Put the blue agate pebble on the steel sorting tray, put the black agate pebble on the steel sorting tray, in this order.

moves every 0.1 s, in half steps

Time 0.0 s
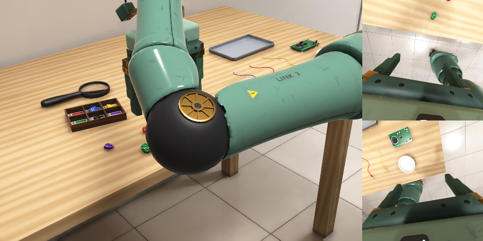C530 R627587567500600500582500557110e685558534 L490591415501600500582500557110e499565350

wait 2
L500500500500498500500
L498500499501496498500
R501498498 L496502499501492498500
R501498498 L493504498503488497500
L493504498503486495500
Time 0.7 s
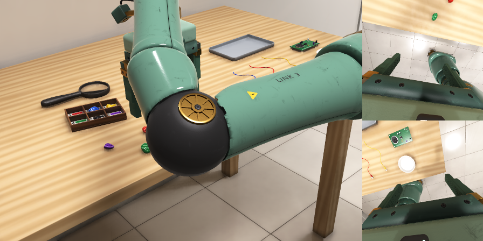C530 R627587566500600500582500557110e686558534 L489591415502600501579498561110e499565350

L489506499504484493500e502514501
Re500502500 L488508501504482493500e499520502
L488510503506478492500e501520502
L489510505506478490500e500520506
L488514508505476488500e498524507
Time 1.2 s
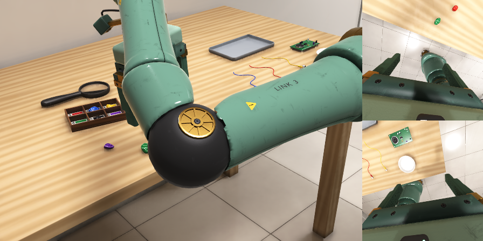C530 R627587566500600500582500557110e685558534 L486594416509599506567489574110e499570350

L487516512505476488500e496524509
L488518516505474486500e494524516
L487516520505474486500e493526519
L488516524503476487500e491524521
L490518530503476487500e489522528
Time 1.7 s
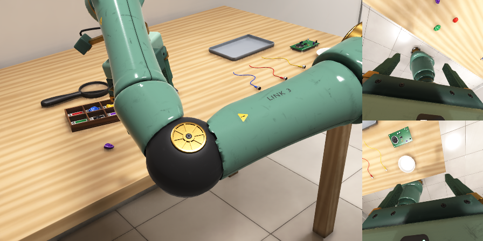C530 R627587566500600500582500557110e685558534 L483598421520597512547480586110e498576354

L489514536502476485500e486518533
L490512540500478485500e485516537
L492510546499478488500
L491506548497478490500
L491502550495480491500
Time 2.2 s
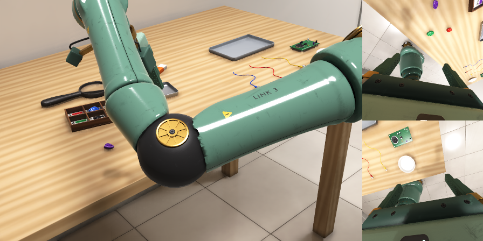C530 R627587566500600500582500557110e685558534 L480602432528595515525477594110e494579364

L492498552492480494500e482492548
L492492552491480496500e482484548
L491486548492482500500e484476546
L489482544490482503500e486472545
L486478541491480505500e488466541
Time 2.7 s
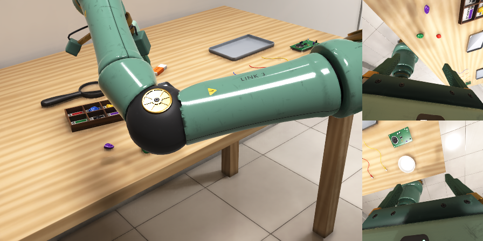C530 R627587567500600500582500557110e685558534 L478599445528595511509486599110e490575377

L485476537490480507500e489462542
L482472532490480509500e493458533
L480468526490478509500e495458533
L479464520491478511500e497454528
L480464516491480513500e500450521
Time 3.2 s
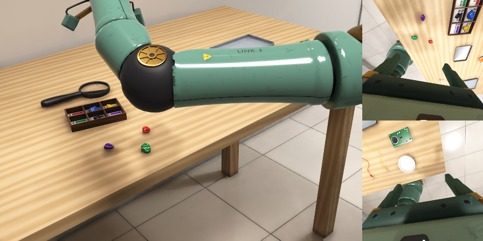C530 R627587567500600500582500557110e685558534 L473592453519598506490496599110e488564387

L478464510491480513500e501454518
L477464506493480512500e502460516
L478464502494480514500e505460509
L481464499495482514500e505464505
L482468497495484512500e505468505
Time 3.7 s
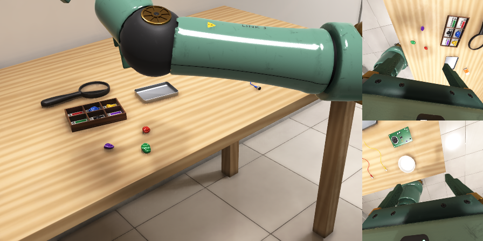C530 R627587567500600500582500557110e685558534 L467583455507600502473500596110e489552390

L484474496496486509500e504474505
L486478495498488507500e503478503
L488480495497492505500
L495486495499494504500
L498494499
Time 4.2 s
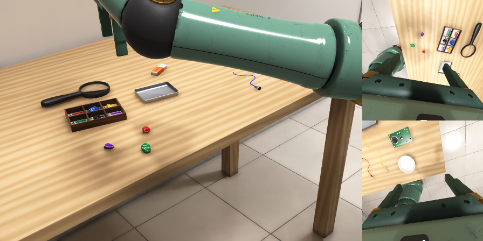C530 R627587567500600500582500557110e685558534 L464577454501600500464500593110e490547391

hold
L500498500
hold
L501498498
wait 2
L501498498
hold
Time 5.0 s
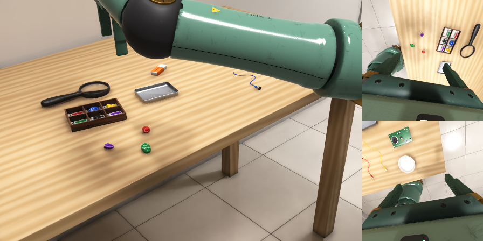C530 R627587567500600500582500557110e685558534 L464577454500600500463500593110e490547391

L501498498
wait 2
R500502500 L500502500
R500512500e501512502 L500512500e499502498
R501528502e500526506 L501528502e498512499
R501542502e503538510 L499542502498500501500e495524497
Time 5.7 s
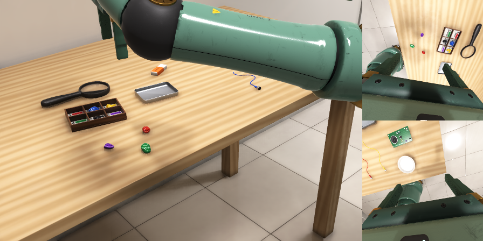C530 R627590567500600500582500557110e686561535 L464580454500600500463500593110e489548390

R499552502498500499500e503546512 L499552502e493534496
R500550500e502550514 L500550500499500498500e491540496
R500546500e504550513 L500546500e491544496
R500544500e504552513 L502544499e489546497
R500546500e503552512 L502546499e491546496
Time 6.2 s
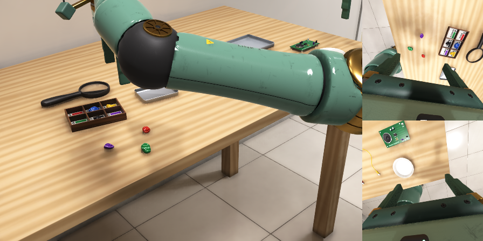C530 R626603567500600499582500557110e686574538 L463594455501600499463501593110e487559390

R501542498e505546511 L499542498e491542496
R501540498e503546512 L499540498e491542498
R502540499e503548512 L501542498e491544498
R500538500e503546512 L502540499e491544498
R501540498e503548512 L501540498e491546498
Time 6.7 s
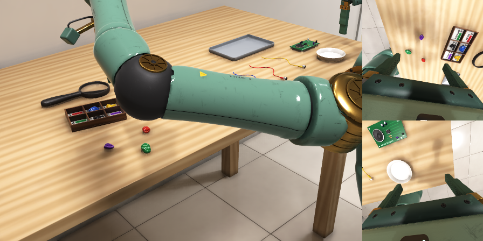C530 R626615567500600499582500557110e687587541 L463605455501600499463501593110e485571389

R501540498e505548511 L501538498e491546498
R501536498e505546511 L501536498e491544498
R503530497501500502500e503542512 L503530497e493542498
R503518497502500501500e504530507 L503518497501500502500e495530497
R503504497 L503504497
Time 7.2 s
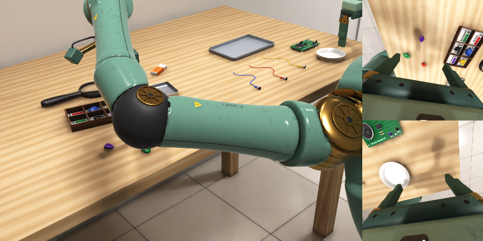C530 R627624567500600500582500557110e688598544 L463614454500600500463501593110e483582388

L503496497
hold
hold
hold
L491500511500500500488
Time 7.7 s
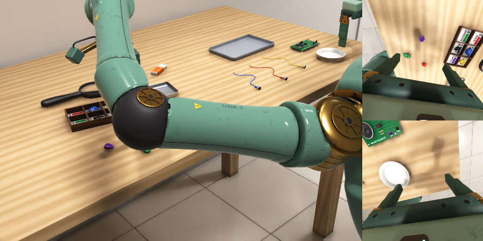C530 R627623567500600500582500557110e688598544 L464613454500600500463500593110e483582388

L480500526502500499461
R500500500 L465504547
L454504560500500500465
L447504571
L444504576501498502473
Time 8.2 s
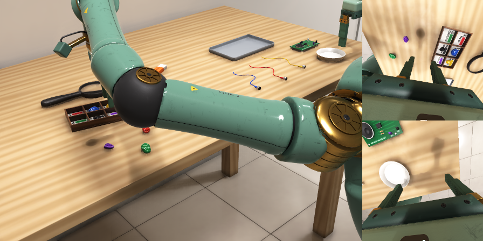C530 R627623567500600500582500557110e688598544 L454614467501600499463501593042e482579403

L442506576502498501500
L444512576
L448526568
L458538557501498502500
L474540534
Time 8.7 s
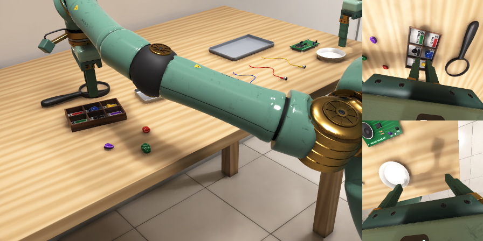C530 R627623567500600500582500557110e688598544 L441619485502600500462501592015e486581431

L488534516
L494520502
hold
hold
hold
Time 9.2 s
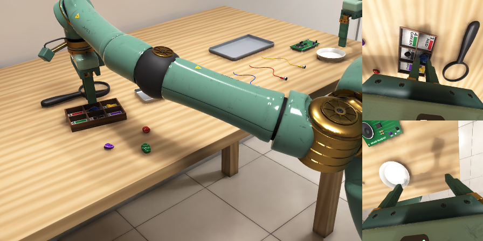C530 R627623567500600500582500557110e688598544 L440624487501600500462500592015e486584434

L502500499
L504504499
L504508499501500502500
L502510499
L502510499
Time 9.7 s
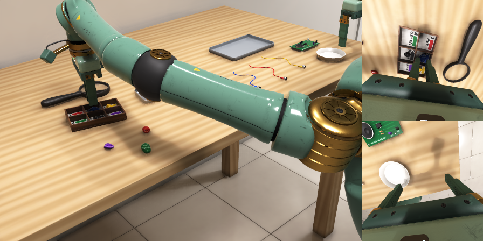C530 R627623567500600500582500557110e688598544 L440626487500600500462500592015e485584432

L502508499
L501508498
L499508498
L500508500
L502508499
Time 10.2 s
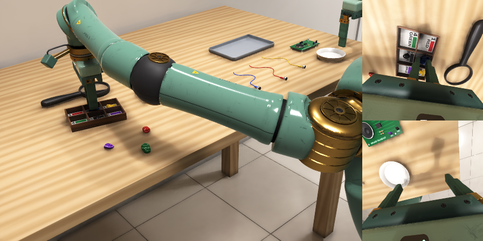C530 R627623567500600500582500557110e688598544 L440629487500600500462500592015e485586431

L502508499500500500504
hold
L500502500
L500506500
L501510498
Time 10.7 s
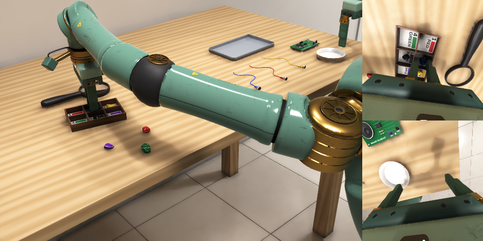C530 R627623567500600500582500557110e688598544 L440630487500600500462500592019e485587431

L501510498
L499508498
L500504500
hold
L502500499500500500497
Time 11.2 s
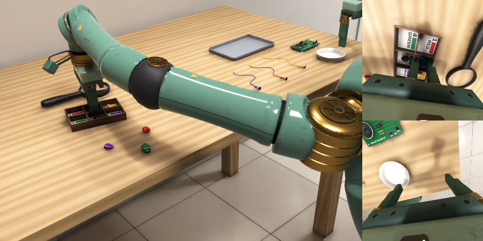C530 R627623567500600500582500557110e688598544 L440632487500600500462500592019e484587430

hold
L499500498500500500497
L499500498502500499497
L500500500502500499497
L502500499500500500497
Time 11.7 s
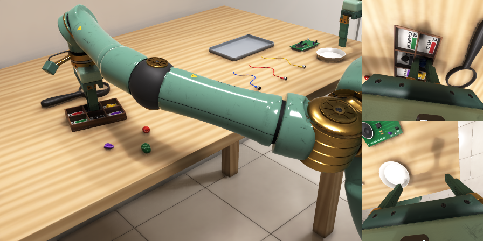C530 R627623567500600500582500557110e688598544 L440632487500600501462499592018e484588430

L502500499500500500497
L500500500500500500497
L499500498500500500497
L499498498500500500497
L501488498500500500497
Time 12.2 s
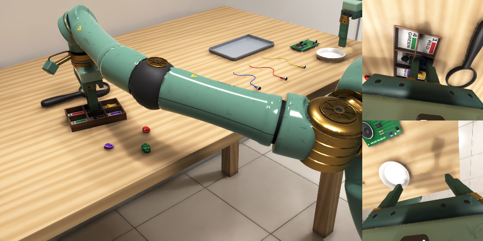C530 R627623567500600500582500557110e688598544 L440632487500600500462500592017e484587430

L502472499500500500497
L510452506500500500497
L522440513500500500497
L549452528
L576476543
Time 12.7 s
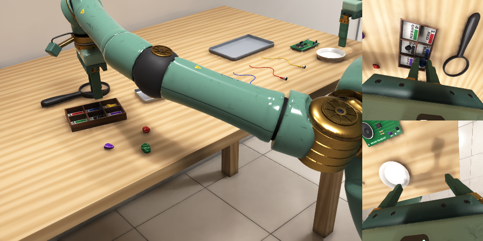C530 R627623567500600500582500557110e688598544 L445622490500600501461499592017e486582432

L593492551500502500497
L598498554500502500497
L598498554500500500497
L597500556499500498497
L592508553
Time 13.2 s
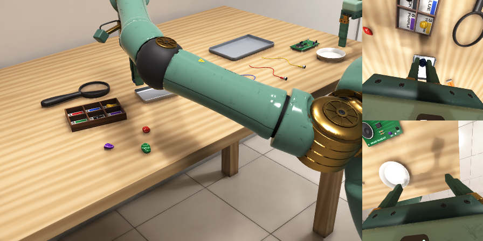C530 R627623567500600500582500557110e688598544 L470621504499600500462499593017e488579435

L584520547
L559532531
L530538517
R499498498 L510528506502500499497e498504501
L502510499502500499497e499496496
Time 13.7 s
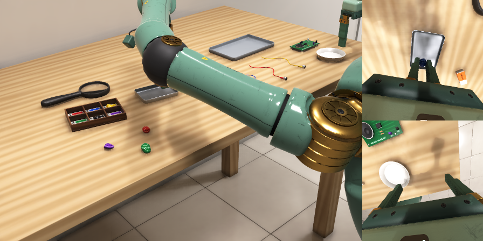C530 R627623567500600500582500557110e688598544 L482629511500600500462500593017e490580439

Le499496498
L501496498500500500500
hold
L500502500
L498504501
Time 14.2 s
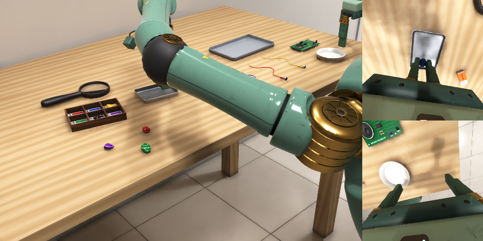C530 R627623567500600500582500557110e688598544 L483629511500600500462500593017e490580439

L496508501500500500497
L496508501
L496508501
L496508501
L498506501
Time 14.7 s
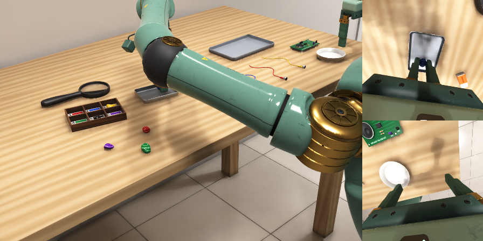C530 R627623567500600500582500557110e688598544 L481631512500600500462500593017e490581440

L500504500500500500510
L499500498500500500507
L499500498
hold
hold
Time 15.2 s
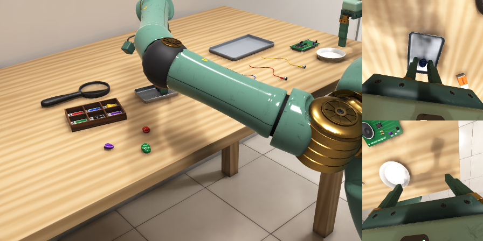C530 R627623567500600500582500557110e688598544 L481632512500600500462500593024e490582440

hold
hold
L502482499
L499464496
L487446485
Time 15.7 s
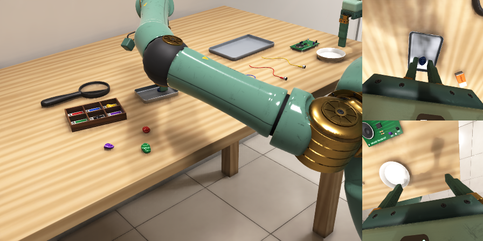C530 R627623567500600500582500557110e688598544 L481629512500600500462500593024e490580440

L470444467500500500491
L448460446
L431484432
L423496424
L423498424
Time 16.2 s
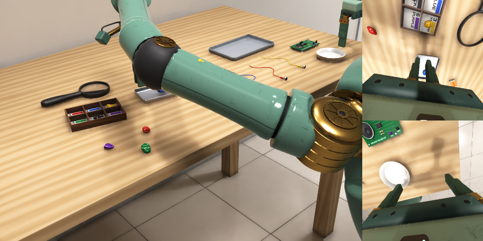C530 R627623567500600500582500557110e688598544 L467621498500600500462500592015e486578429

L423498424
L423500424
L428506427
L434512433
L454522455
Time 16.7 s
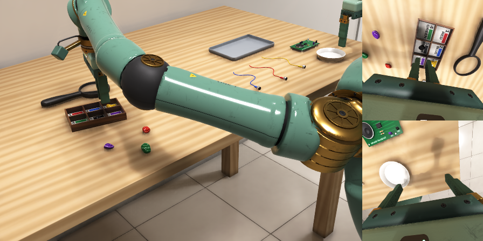C530 R627623567500600500582500557110e688598544 L447622480500600500462500593015e482582418

L479530477
L493520491501498502500
hold
hold
hold
